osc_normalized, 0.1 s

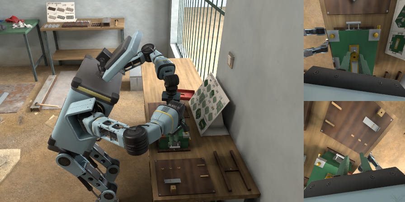R 487 -235 172, -1 0 -100, -66 -76 0, 32. L 494 80 165, 1 0 -100, 98 -20 1, 24. Base. Camera 352 -1317 1089, 1 85 -52, 100 -2 0

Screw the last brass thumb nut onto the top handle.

[0.000, 0.000, 0.000, 0.000, 0.000, 0.000, 0.41, -0.005, 0.001, -0.040, 0.000, 0.000, 0.000, 0.65, 0.000, 0.000, 0.000]
